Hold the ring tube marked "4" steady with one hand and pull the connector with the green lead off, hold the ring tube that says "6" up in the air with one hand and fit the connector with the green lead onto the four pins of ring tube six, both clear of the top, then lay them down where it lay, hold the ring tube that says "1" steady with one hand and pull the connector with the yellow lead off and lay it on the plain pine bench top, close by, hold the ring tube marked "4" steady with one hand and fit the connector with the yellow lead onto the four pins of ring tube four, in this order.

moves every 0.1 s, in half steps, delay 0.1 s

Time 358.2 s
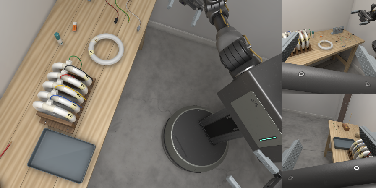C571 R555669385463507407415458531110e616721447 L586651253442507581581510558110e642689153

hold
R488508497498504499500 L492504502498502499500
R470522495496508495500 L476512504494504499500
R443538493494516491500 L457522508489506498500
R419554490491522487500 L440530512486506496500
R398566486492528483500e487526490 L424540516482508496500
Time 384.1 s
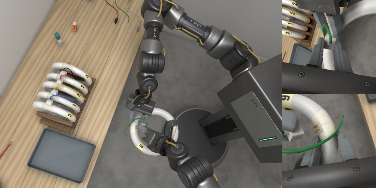C571 R516733293486579440407512536032e531670397 L522720288452568555575564485020e591678200

hold
L501500498
hold
hold
L494508501
L489514503501502503500
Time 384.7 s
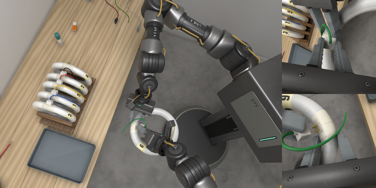C571 R516733294486578440407512536032e531670397 L522722288452568555575564486020e591679200

L487516501
L490512501
L492510502
L492510505503500499500
L491512506504502500500
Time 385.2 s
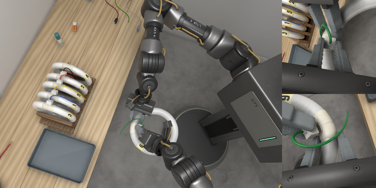C571 R516733294486579440408511537032e531670397 L519725289452568556574565485020e590682201

L489512507
L487514509502502501500
L486514510503502502500
L489512510
L493508507502500501500
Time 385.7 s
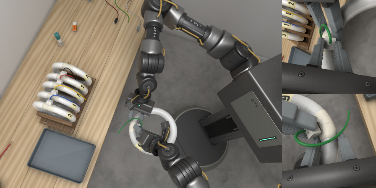C571 R515734295485580441408511538032e531670397 L518727290453566559574566485020e590684201

L501500503498498499500
L506494499497496501500
L509490496497496501500
L510490495497496501500
L508492498
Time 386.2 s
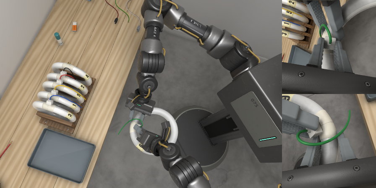C571 R516733294486579440407511536032e531670397 L519726289452567556574565486020e590682201

L506494499498500499500
hold
hold
hold
L500500500500500500500
hold
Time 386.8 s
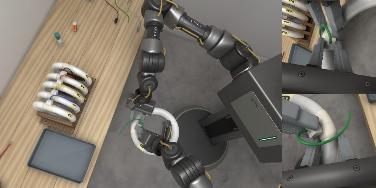C571 R517732294487578439407512535032e531670397 L519725289452568555575565485020e590681201

hold
L503498499
hold
L500500500
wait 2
R500500500
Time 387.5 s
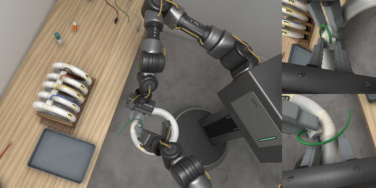C571 R516733294486578439407512536032e531670397 L519726289452568555575565485020e590682202

L503498499
L503498499500500500510
L503498499500500500507
hold
hold
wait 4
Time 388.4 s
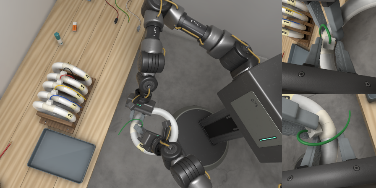C571 R516733294486579440407512536032e531670397 L519725289452568555575565485027e590681201

L506492494
L516478486
L521462473503502499500
L521450459507502497500
R498502511 L505442447514502492500
R488508530500504500500 L480436441523504486500
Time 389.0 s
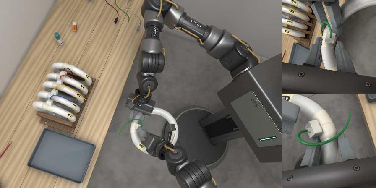C571 R516733294486578440407512536032e531671397 L523717283453567557575564487027e594677194

R475518560500508500500 L464436437531506481512
R464528588501510498500 L457434437532506480500
R456534609503512499500 L461438442529504483515
R453538621503512502500 L467444451526504485500
R449540626503514502500e557530578 L475458461521504489500
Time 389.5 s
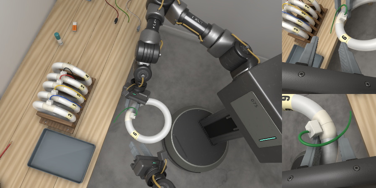C571 R508739313482579442410511543032e540678414 L514702267465557574584554498042e596674192

R448540628503514499500 L481468469515502491500
R447540630503516499500 L487480483
R449542631503516502500 L494490491504500498500
R449542631503516502500
R447540630503514502500
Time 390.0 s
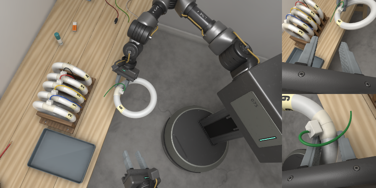C571 R496749345474580447416508553032e554686430 L510696262469552580587549501042e595671195

R448540628504514500500
R449540626504516500500
R448540628503516502500
R448540628503514502500
R449540631503514502500
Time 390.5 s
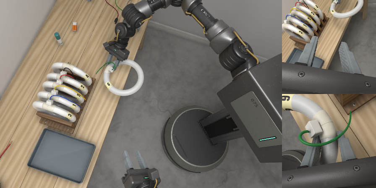C571 R482760377467582453423506564032e561689435 L510696262469552580587549502042e595671195

R448540628503516502500
R448540628503516502500
R447540627504516500500e471500479
R448538625504514500500
R449534624503514502500
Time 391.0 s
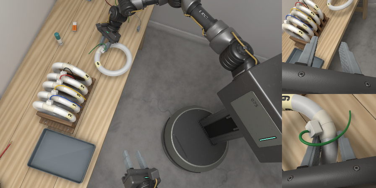C571 R470770409461583459431504573032e556690432 L510696262469552580587549502042e595671195

R461542600503512502500
R472548567502508501500
R486548534502506501500
R495540511
R500526500
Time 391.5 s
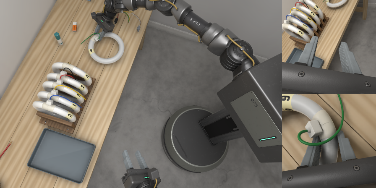C571 R462781428457583464437501578032e548698424 L510696262469552580587549502042e595671195

hold
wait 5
R501498498
hold
hold
R501498498
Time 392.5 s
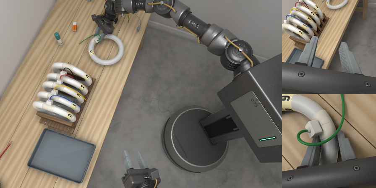C571 R462783428457583464437501578032e548699423 L510696262469552580587549502042e595671195

hold
R501498498500500500510
hold
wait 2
R502496501
R507480507
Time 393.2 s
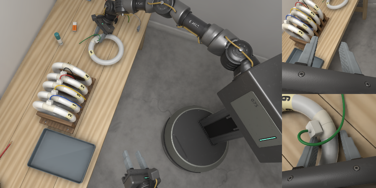C571 R462783428457583464437501578042e548699424 L510696262469552580587549502042e595671195

R516458512
R524428508
R526410493499504497500 L503498499
R528408451497510493500
R525416412496516491500
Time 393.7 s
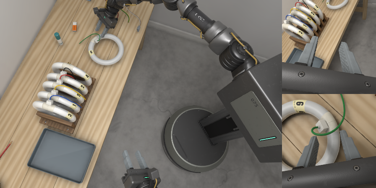C571 R467766426457583465440503580042e557690432 L511696262469552580587549501042e595671195

R518422388496520491500
R510426381498524492500
R504430380497526493500
R496430377498526496490
R488434379498528499500
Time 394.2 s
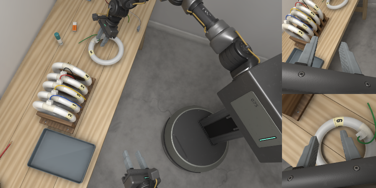C571 R469748398455585472458507590042e560686434 L510696262469552580587549502042e595671195

R480436377499528502471e451462458
R475440378500530504500e439452443
R468442378501532506500
R463448382503534507500
R457450381502534508500
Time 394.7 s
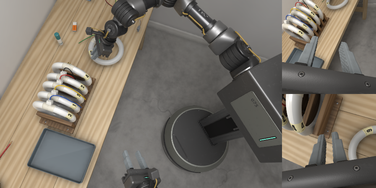C571 R462734368446583486483506598013e544675419 L510696262469552580587549502042e595671195

R450452384504534509500
R447454384504536512500
R442456386506536513500
R441460390506536513500
R443466403506532513500
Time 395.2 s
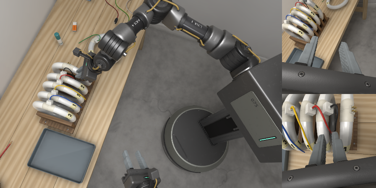C571 R449723340437578507513502599013e528665384 L510696262469552580587549502042e595671195

R450472417506530513500
R462480441505522510500
R473484460505516508500
R486492482
R494496494
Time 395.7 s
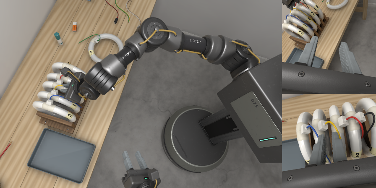C571 R440718325434572521530500595013e524663357 L510696262469551580587549502042e595671195

R499498502499500502500
hold
hold
hold
R492522505
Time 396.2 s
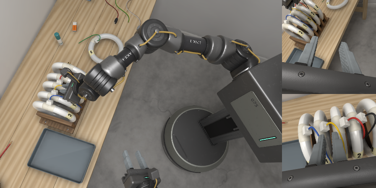C571 R440718326434572521530500595013e524663357 L510696262469552580587549502042e595671195

R483544508498498503508
R475560506498496503500e494530510
R474556496498496503525
R479538477
R487520461
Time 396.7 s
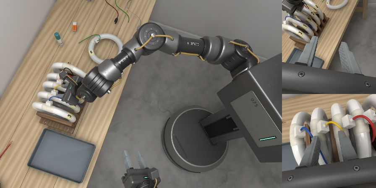C571 R435730325432571518528502596038e522669356 L510696262469552580587549501042e595671195

R499522464
R506538480
R505546496
R501548503
R495532504
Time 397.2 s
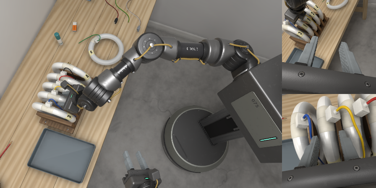C571 R435738320432571518528502596038e522675352 L511696262469552580587550502042e595671195

R498510499
hold
R504496500499500502462
R502498501
R499500502
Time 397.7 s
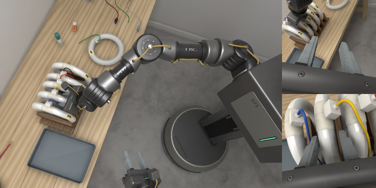C571 R435739320431570518528503596030e522675352 L511696262469551580587550502042e595671195

hold
hold
hold
R508478498
R520454494502500501500
R532420490502500504500
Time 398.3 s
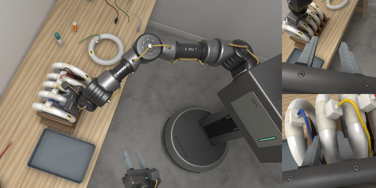C571 R435737320431570518528503596030e522673353 L510696262469552580587549502042e595671195

R539402487505500508500
R529388492505502510500e517432496
R512384500507502511500e522424490
R487384513506502513500e522430490
R468388525506502513500
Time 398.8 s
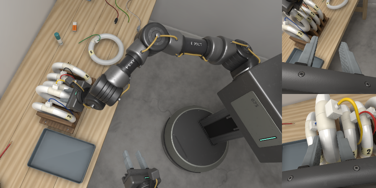C571 R441712319427565521528501596030e526657353 L510696262469551580587549502042e595671195

R450392530505502515500
R441396527507500516500
R444402514509492520500
R459408498512480522500
R497428475518462521500
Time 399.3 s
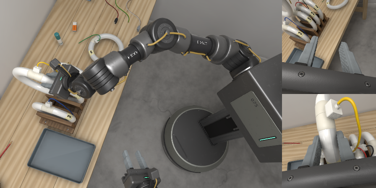C571 R429687324419553523526499597030e529649351 L510696262469552580587549502042e595671195

R536452454522446518500
R564472446524438515500
R573482444523436512500
R577490442524434510500
R579498441524434510500
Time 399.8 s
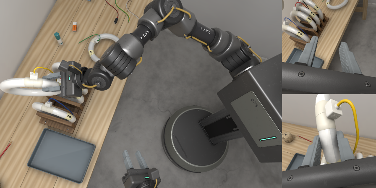C571 R439677313409540490481481596030e534644375 L511696262469552580587549501042e595671195

R584508444524434510500
R590516450524436510500
R594526455524434508500
R598532457525434506500
R603542460526434504500
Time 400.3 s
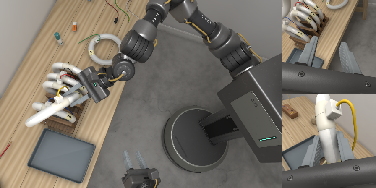C571 R461681300423540451437460567030e537649394 L510696262469552580587549502042e595671195

R607552465526436504500e512522545
R611564470526436504500e508522536
R613570474525436501500e505520526 L499502502
R606574481524442499500 L494510513503494502500
R593570487522450499500 L489518526508490503500
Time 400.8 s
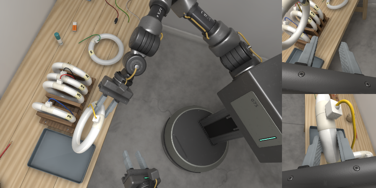C571 R487695293455552427416448515030e539654402 L510696262469551580587550502042e595672195

R574558492517462499500 L486522529510488504500
R554542493511474497500 L487518525510488504500
R530522497506486499500 L493510515
hold
R502500501500498500500
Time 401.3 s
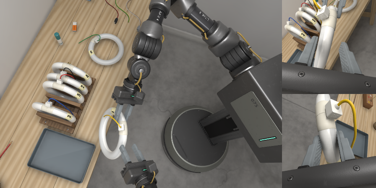C571 R501706291474561425415449488030e539656403 L507700268461546580585551512042e594680193

hold
hold
hold
hold
R503498499
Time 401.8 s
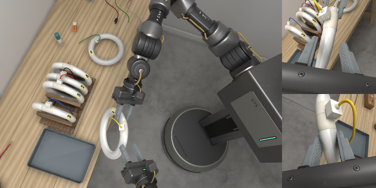C571 R501706291475561425415449487030e538656403 L507700268461546580585551512042e594681193

hold
hold
hold
hold
hold
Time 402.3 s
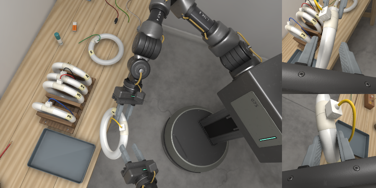C571 R501706291475561425415449487030e538656403 L507700268461546580585551512042e594680193

hold
hold
hold
hold
hold
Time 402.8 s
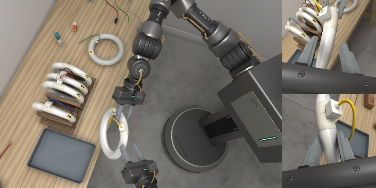C571 R501706291475561425415449487030e538656403 L507700268461546580585551512042e594680193

hold
hold
hold
L494508513
L487514525502502501500
L482520536
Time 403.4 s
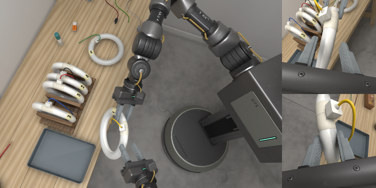C571 R501706291475561425415449487030e538656403 L506702270462545580585551512042e593681195

L483518534
L486516529
L491512522
R501498498499500502500
L500502504
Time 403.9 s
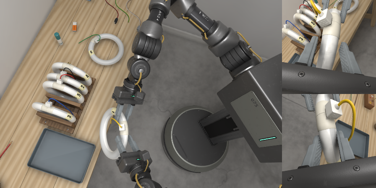C571 R501706291475561425415449488030e538656403 L503705277462545581585551512042e590683201

hold
hold
L500500500500500500460
R502498501 L500500500500500500460
L502500501500500500460
L503498499500500500470
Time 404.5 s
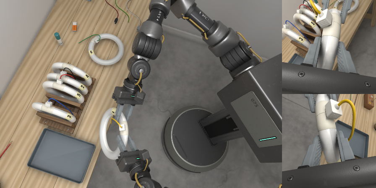C571 R501706291475561425415449487030e538656403 L503705277462545581585551512030e590683201

hold
hold
R500500500500500500510
L500500500
hold
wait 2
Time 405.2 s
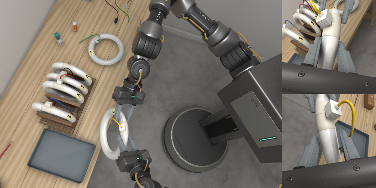C571 R501706291475561425415449487040e538656403 L503706277462545581585551512030e590683201

hold
hold
hold
L501496498
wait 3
R505490510
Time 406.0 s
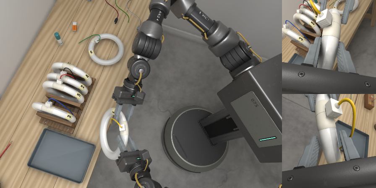C571 R501706291475561425415449487040e538656403 L503705277462545581585551512030e590682201

R508480524
R513466536498502499500
R513456536497506498500
R507442511487514494500e521486520 L499504497504492493500
R496436481479524489500 L494510491510484485500
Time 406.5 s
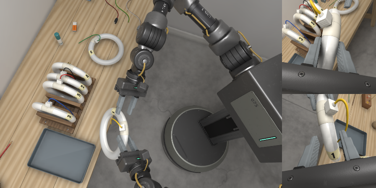C571 R503697298472558423414450493040e543655410 L503705277461545580586550513030e590683201

R485448455476532482500 L490518482514474473500
R478470444479536477495 L486522477517468468500
R472494440482536472500 L485526474522462462500
R470510439484534469492 L483528475524458458500
R470530439488534467500 L482530472523456455500
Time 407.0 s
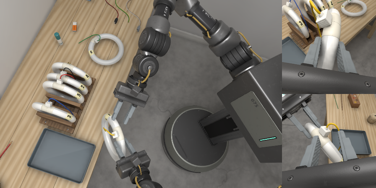C571 R497691285461552424408470526032e539650398 L499711271452546575588520544030e591690199

R470542439491532466500 L484530473523454455500
R471550441492530467500e471494418 L484530473522456457500
R473552445496526469500 L484530473522456457500
R476548455496522472500 L487526475522460462500
R480544464498518477500 L489522479518466467500
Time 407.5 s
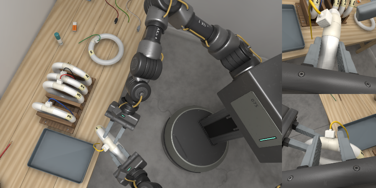C571 R490703271459559431413498549032e531650379 L495719265444552565564478573030e591696200

R486534473499512483500 L492518486513474475500
R491524480499508487500 L495512492509482482500
R495512490 L499506494505490492500
hold
R500498500500502500500
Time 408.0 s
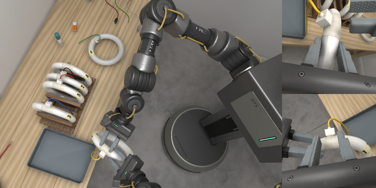C571 R488709266461562433417507555032e529652373 L494722262443555561550465579030e590697201

hold
hold
hold
R496510491
R489520479
R485528472
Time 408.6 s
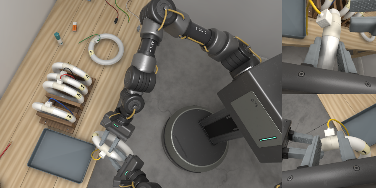C571 R487710265460562433417507556032e528653370 L494722262442555560550465579030e590697201

R483526471498502499500
R487522475
R490516482 L500498500
R496508491
hold
